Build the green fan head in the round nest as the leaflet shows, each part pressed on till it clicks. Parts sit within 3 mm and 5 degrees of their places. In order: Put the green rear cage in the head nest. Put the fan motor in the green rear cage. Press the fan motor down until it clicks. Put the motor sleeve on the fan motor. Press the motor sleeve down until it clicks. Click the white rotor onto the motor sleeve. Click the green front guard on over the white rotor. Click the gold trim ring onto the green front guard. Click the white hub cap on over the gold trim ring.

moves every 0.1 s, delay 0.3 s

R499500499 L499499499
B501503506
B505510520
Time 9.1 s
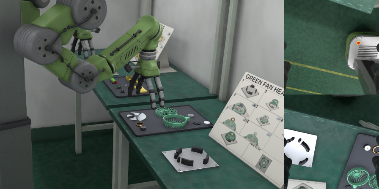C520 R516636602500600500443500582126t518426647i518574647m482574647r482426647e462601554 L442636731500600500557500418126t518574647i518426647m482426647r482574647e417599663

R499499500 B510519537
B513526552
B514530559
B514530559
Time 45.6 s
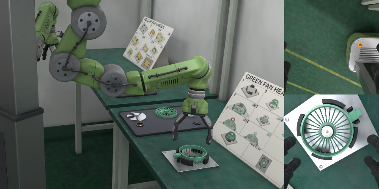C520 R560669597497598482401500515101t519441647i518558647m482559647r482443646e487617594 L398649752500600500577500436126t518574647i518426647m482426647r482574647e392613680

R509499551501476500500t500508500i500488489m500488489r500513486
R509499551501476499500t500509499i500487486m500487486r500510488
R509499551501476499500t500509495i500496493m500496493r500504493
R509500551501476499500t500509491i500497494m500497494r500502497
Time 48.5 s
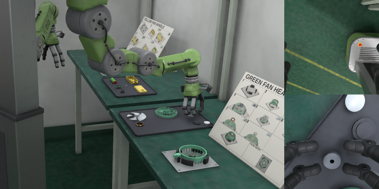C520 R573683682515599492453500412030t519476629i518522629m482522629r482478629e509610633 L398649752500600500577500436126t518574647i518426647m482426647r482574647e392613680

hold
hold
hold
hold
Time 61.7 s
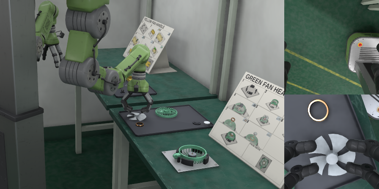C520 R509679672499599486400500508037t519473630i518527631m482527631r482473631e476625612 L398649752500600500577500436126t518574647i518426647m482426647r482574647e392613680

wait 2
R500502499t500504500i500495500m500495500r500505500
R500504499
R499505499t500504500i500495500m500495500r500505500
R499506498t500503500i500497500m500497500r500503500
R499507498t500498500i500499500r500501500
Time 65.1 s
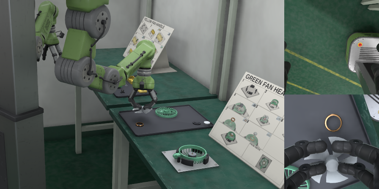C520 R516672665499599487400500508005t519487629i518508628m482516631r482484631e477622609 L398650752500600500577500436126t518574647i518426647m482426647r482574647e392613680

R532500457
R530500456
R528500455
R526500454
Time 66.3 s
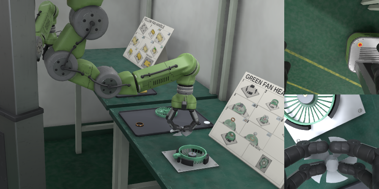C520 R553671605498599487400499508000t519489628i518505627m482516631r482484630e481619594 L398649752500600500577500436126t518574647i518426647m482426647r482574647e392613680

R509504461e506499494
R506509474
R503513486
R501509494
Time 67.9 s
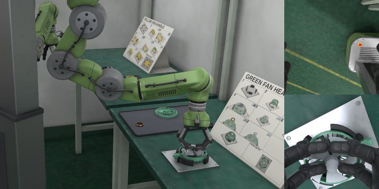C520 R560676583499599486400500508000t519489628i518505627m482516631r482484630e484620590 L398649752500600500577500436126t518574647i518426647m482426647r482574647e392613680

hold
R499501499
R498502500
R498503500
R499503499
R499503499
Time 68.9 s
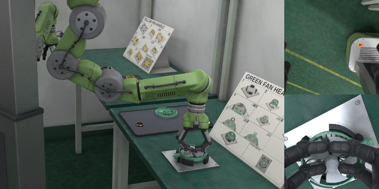C520 R560678583499599486400500508000t519489628i518505627m482516631r482484630e483621590 L398649752500600500577500436126t518574647i518426647m482426647r482574647e392613680

R499510499
R498512499
R497514499
R496516499
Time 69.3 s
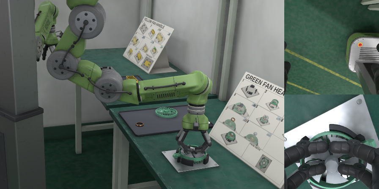C520 R560679583500599487400501508000t519489628i518505627m482516628r482483630e483622590 L398650752500600500577500436126t518574647i518426647m482426647r482574647e392613680

R495516499
R495513499r500511497
hold
hold
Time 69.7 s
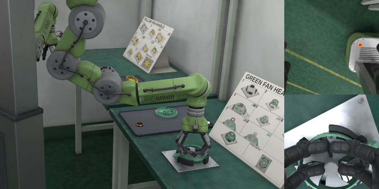C520 R560681583501599487400502508000t519489628i518505627m482516627r482483628e483623590 L398650752500600500577500436126t518574647i518426647m482426647r482574647e392613680

hold
R497507499t500499500i500501500m500493500r500510498
R498502500t500499501i500502501m500494501r500509499
R499498500t500498501i500503501
R500494500m500495500r500508499
R499495499i500502501r500507498
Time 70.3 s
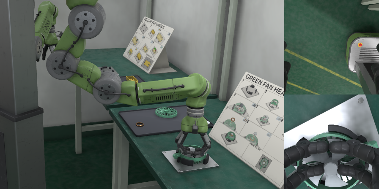C520 R559681583500599487400501508000t519489628i518505627m482515628r482482629e483622590 L398650752500600500577500436126t518574647i518426647m482426647r482574647e392613680

Ri500502501m500495498
R499498500
Rt500499501r500506498
hold
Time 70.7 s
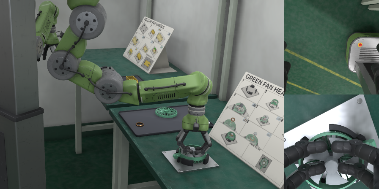C520 R560679583499599486400500508004t519487629i518507627m482516631r482483631e483622590 L399649752500600500577500436126t518574647i518426647m482426647r482574647e392613680

R500500499i500501501m500495498r500505498
R499502499t500499500i500502501m500496498
R499503499t500499500m500497498r500504498
R499503499t500496501i500506501m500500499r500501499
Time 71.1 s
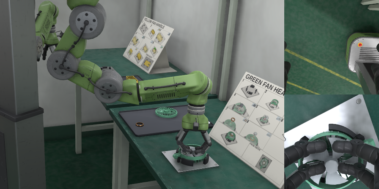C520 R560679583499599486400500508006t519486629i518509628m482516631r482483631e483622590 L398649752500600500577500436126t518574647i518426647m482426647r482574647e392613680

Rt500490502i500513502m500507500r500494500
Rt500487501i500516502m500511501r500490500
Ri500514501m500511501r500490500
Ri500508500m500509501
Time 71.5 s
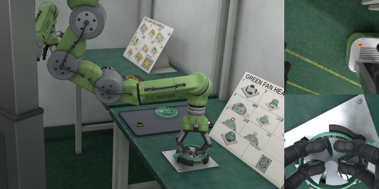C520 R560680583499599486400500508013t519484630i518513629m482517630r482482631e483622590 L398649752500600500577500436126t518574647i518426647m482426647r482574647e392613680

Rm500507501
Rm500505500r500499500
Rm500504500
hold
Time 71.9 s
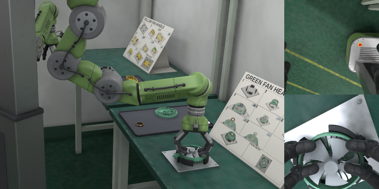C520 R559680583499599486400500508039t519472631i518528631m482527630r482472631e483622590 L398649752500600500577500436126t518574647i518426647m482426647r482574647e392613680

hold
hold
R500488500t500497500i500503500m500503501r500497500
R499476503t500493504i500509506m500510507r500492506
R498471514t500490511i500514514m500512514r500486514
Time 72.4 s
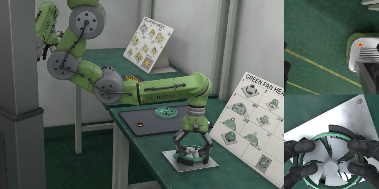C520 R559680583499599486400500508040t519472631i518528631m482531630r482472631e483622590 L398649752500600500577500436126t518574647i518426647m482426647r482574647e392613680

R496473528501500500500t500486514i500513513m500510513r500487513
R494482540502500500500t500484511i500517510m500514510r500483510e500497507
R493492548t500483505i500517504m500516504r500482504e501501509
R493498552502500501500t500487502i500514502e502502510
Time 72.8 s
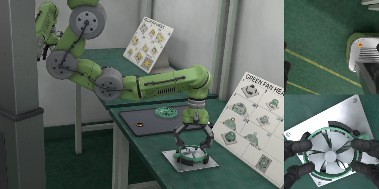C520 R559671587500599486400501508060t519463638i518539640m482542640r482461640e483618591 L398649752500600500577500436126t518574647i518426647m482426647r482574647e392613680

R493499553503500500500t500491500
R493500552503500500500t500495500
R493499552503500500500
R493500552503500500500
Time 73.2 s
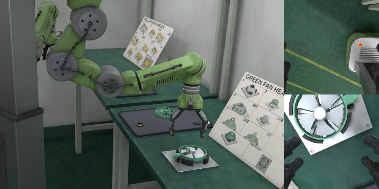C520 R555667608500599488400500507097t519444647i518558647m482558647r482442647e483619595 L398650752500600500577500436126t518574647i518426647m482426647r482574647e392613680

R493500552503500500500
R493500552504500500500
R493500552e510497518
R493500552503500500500e510497520
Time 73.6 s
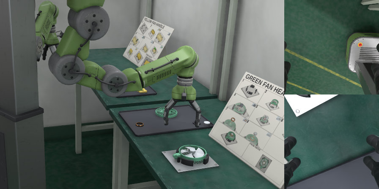C520 R552667628500600491400500508102t519441647i518559647m482559646r482441647e485619599 L398649752500600500577500436126t518574647i518426647m482426647r482574647e392613680

R493499552504500500500
R493499552
R493499553503500499500
R493500552503500499500
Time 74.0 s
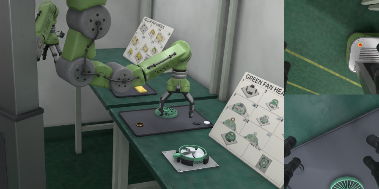C520 R548667653499600494400500508102t519441647i518559647m482559646r482441647e490619610 L398650752500600500577500436126t518574647i518426647m482426647r482574647e392613680

R493502550503500500500
R495508543503500500500
R496514534
R498517521502500499500
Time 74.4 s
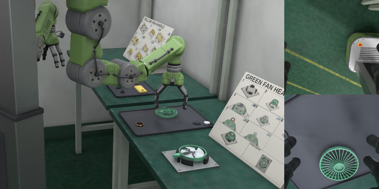C520 R544667676500600497400500508102t519441647i518559647m482559646r482441647e494618623 L398649752500600500577500436126t518574647i518426647m482426647r482574647e392613680

R499517510
R500511502
hold
hold
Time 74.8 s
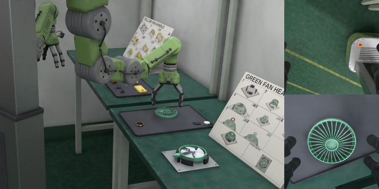C520 R542674689500600499400500507102t519441647i518559647m482559646r482441647e495619629 L398650752500600500577500436126t518574647i518426647m482426647r482574647e392613680

R500500499501500500500
R500500499
hold
hold
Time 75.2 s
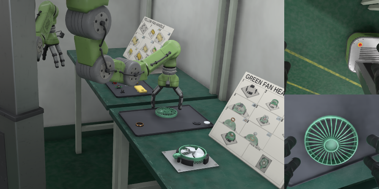C520 R542676689500600500400500508102t519441647i518559647m482559646r482441647e495620628 L398649752500600500577500436126t518574647i518426647m482426647r482574647e392613680

hold
R500499498
hold
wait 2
R500503499t500498500i500502500m500502500r500498500
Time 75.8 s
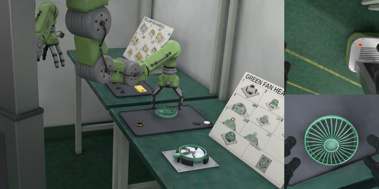C520 R542676689500600500400500508102t519441647i518559647m482559646r482441647e495620628 L398649752500600500577500436126t518574647i518426647m482426647r482574647e392613680

R499506499
R499508499
R499509500
R500510500
R500510499
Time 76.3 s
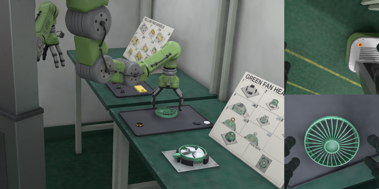C520 R542677689500600500400500508105t519439647i518561647m482561647r482439647e495621628 L398650752500600500577500436126t518574647i518426647m482426647r482574647e392613680

R500507499
R500505499
R500503499
hold
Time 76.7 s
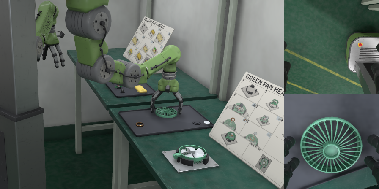C520 R542682690500600500400500507106t519439647i518561647m482561647r482439647e495622628 L398650752500600500577500436126t518574647i518426647m482426647r482574647e392613680

hold
R499500498t500504500i500499500m500497500r500503500
Rt500506500i500496500m500495500r500505500
Rm500495500r500505500
Ri500496500m500495500r500505500
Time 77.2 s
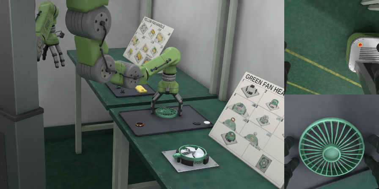C520 R542683690500600500400500508106t519439647i518561647m482561647r482439647e495623628 L398650752500600500577500436126t518574647i518426647m482426647r482574647e392613680

Ri500496500m500495500r500505500
Rt500501500i500496500m500495500r500505500
R500500499t500502500i500496500m500495500r500505500
Rt500503500i500496500m500499500r500501500
Rt500503500i500496500
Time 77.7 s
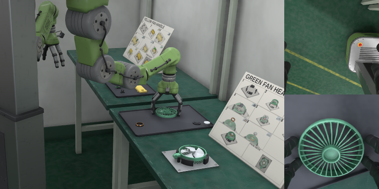C520 R542683689500600500400500508094t519445647i518555647m482553646r482446646e495623628 L398650752500600500577500436126t518574647i518426647m482426647r482574647e392613680

R500498499t500504500i500501500
R500491499500501500500t500510500i500485500m500482500r500518500
R500483497500502500500t500522499i500467497m500465497r500535497
R501475490500504500500t500531496i500452491m500451490r500548491
R502470481500507500500i500454491
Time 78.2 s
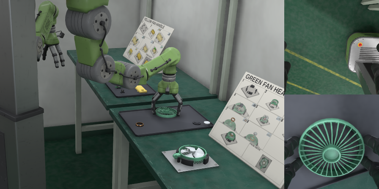C520 R542682689500600500400500508089t519448647i518553647m482553646r482448646e495622628 L398650752500600500577500436126t518574647i518426647m482426647r482574647e392613680

R504474467500510500500m500454490
R505481456500512500500
R506490449499514501500
R507496447499516501500
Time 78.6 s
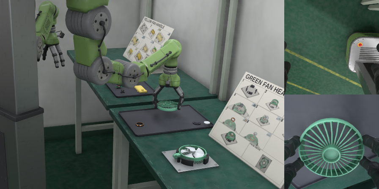C520 R544671682501600501402500518085t520449647i518551647m482550646r482449646e494621623 L398650752500600500577500436126t518574647i518426647m482426647r482574647e392613680

R508499447499517501500
R508500447499518500500
R507501447499519500500
R506501447499519501500
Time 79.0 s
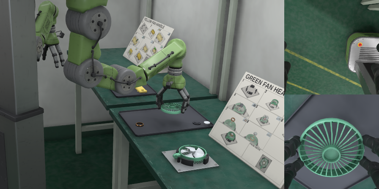C520 R547668663500600501407500537085t520449647i518551647m482550646r482449646e491623613 L398649752500600500577500436126t518574647i518426647m482426647r482574647e392613680

R507500448499518501500
R507500448499518500500
R507500447499519500500
R507501447499519500500
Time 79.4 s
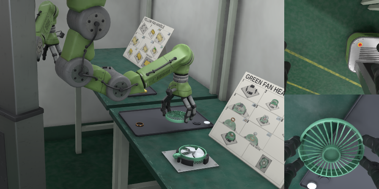C520 R551668638500600501422499563085t520449647i518551647m482550646r482449646e486625601 L398649752500600500577500436126t518574647i518426647m482426647r482574647e392613680

R507501447499518500500
R507500446499517501500
R507500447499515500500
R507501448499513500500
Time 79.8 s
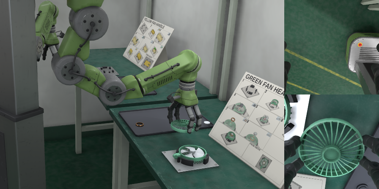C520 R555668619500600501440499580085t520449647i518551647m482550646r482449646e484626596 L398649752500600500577500436126t518574647i518426647m482426647r482574647e392613680

R506503454499511500500
R505505462499509500500
R503510474499506500500
R501514486499504500500
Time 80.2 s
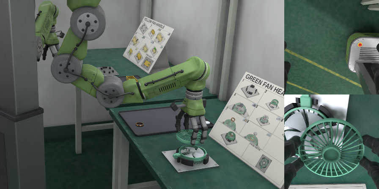C520 R559669597500600501458499591085t520449647i518551647m482550646r482449646e484626591 L398649752500600500577500436126t518574647i518426647m482426647r482574647e392613680

R500509494
R499503498
hold
hold
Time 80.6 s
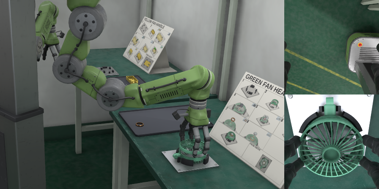C520 R560673587500600500466500594085t520449647i518551647m482550646r482449646e486628589 L399649752500600500577500436126t518574647i518426647m482426647r482574647e392613680

hold
hold
hold
R499499500
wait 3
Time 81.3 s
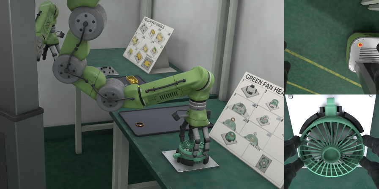C520 R560674587500600500466500594085t520449647i518551647m482550646r482449646e485629589 L399649752500600500577500436126t518574647i518426647m482426647r482574647e392613680

R500501500t498530496i501455491m501454490r501547490
R500502500i501455491m501454490r501547490
R500503500i501455491m501454490r501547490
R499505500i501455491m501454490r501547490
R499506500i501455491m501454490r501547490
R499506499i501455491m501454490r501547490
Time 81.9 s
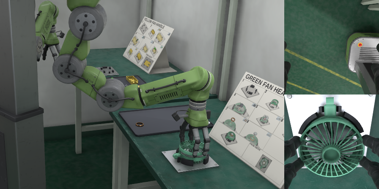C520 R561674587500600500466500594085t519449647i518551647m482550646r482449646e485629589 L398649752500600500577500436126t518574647i518426647m482426647r482574647e392613680

R498507499i501455491m501454490r501547490
R497509499i501455491m501454490r501546490
R496512499i501455492m501454491r501546491
R496514499i501456492m501454491r501546491
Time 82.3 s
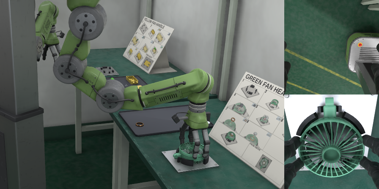C520 R560676588501600500466500594085t519449647i518551647m482551646r482449646e485630589 L398649752500600500577500436126t518574647i518426647m482426647r482574647e392613680

R495517499
R494518499
R494519499
hold
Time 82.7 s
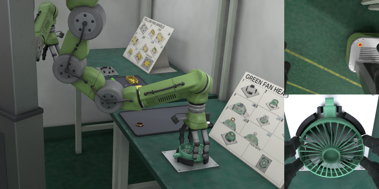C520 R560677588502600500466500594085t519449646i518550647m482550646r482449646e485631589 L398650752500600500577500436126t518574647i518426647m482426647r482574647e392613680

hold
R496513499t500525498i500463495m500462494r500539494
R497507499t500521499i500469497m500467496r500534496
R499502499t500518500i500473498m500471498r500530498
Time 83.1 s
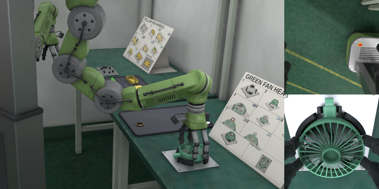C520 R560677588502600500466501594085t519449646i518550646m482550646r482449646e484631589 L398650752500600500577500436126t518574647i518426647m482426647r482574647e392613680

R500497499t499516500i500476499m500474498r500527498
R500496499t499515500i500478499m500476499r500525499
Rt499514500i500479499m500478499r500524499
Rt499513500i500480499r500523499
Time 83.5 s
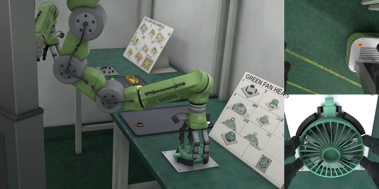C520 R560676588500600500466500594086t519448647i518551647m482550646r482448646e485630589 L399650752500600500577500436126t518574647i518426647m482426647r482574647e392613680

Ri500481499m500479499r500522499
Rt499512500m500480499r500521499
Rt500510500i500485500m500483500r500518500
R499501499t500507500i500489500m500488500r500514500
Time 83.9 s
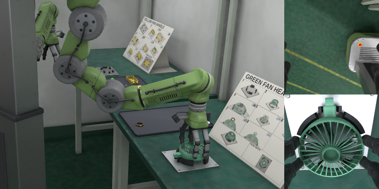C520 R560676587500600500466500594087t519448647i518551647m482551647r482448646e485630589 L398649752500600500577500436126t518574647i518426647m482426647r482574647e392613680

R499503499t500504500i500493500m500492500r500509500
R499503500t500501500i500497500m500497500r500503500
Rt499500500i500500501m500499500r500499500
Rt500499500i500501500m500501500
Rt500499500i500502500m500502500r500499500
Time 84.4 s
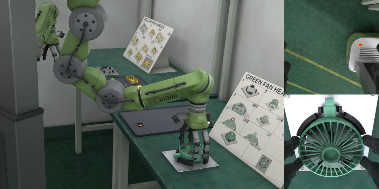C520 R560676587500600500466500594088t519447646i518552647m482551646r482447646e485630589 L398649752500600500577500436126t518574647i518426647m482426647r482574647e392613680

Rt500498500i500502500m500502500r500498500
Rt500494500i500505500m500506500r500495500
Rt499493500i500507500m500507500r500493500
Rt499495500r500496500
Rt500499500
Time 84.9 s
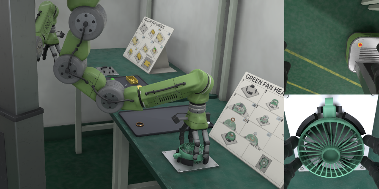C520 R560677588500600500466500594092t519445646i518554647m482553646r482445646e485630589 L398649752500600500577500436126t518574647i518426647m482426647r482574647e392613680

hold
hold
hold
hold
R499489499
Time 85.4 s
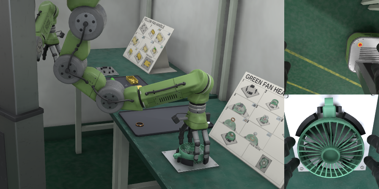C520 R560677588500600500466500594104t519440646i518560647m482560646r482440646e485630589 L398649752500600500577500436126t518574647i518426647m482426647r482574647e392613680

R499478501
R498472512
R497472526t500505500i500498500m500497500r500504500
R495481541500500501500t500510500i500492500m500491500r500509500
R493493551t500513500i500489500m500487500r500513500e500491511
